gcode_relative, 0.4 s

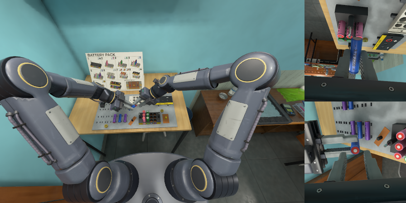R 431 70 187, -1 71 -71, 1 -71 -71, 30. L 435 114 150, 1 -71 -71, 100 1 0, 17. Base. Camera 46 -2 742, 58 -2 -81, -3 -100 0

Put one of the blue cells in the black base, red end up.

T1 G91 G1 X0.3 Y5.4 Z-5.7
T2 G91 G1 X-0.1 Y0.3 Z-0.1 A0.3 B-0.1 C0.4 S0.0
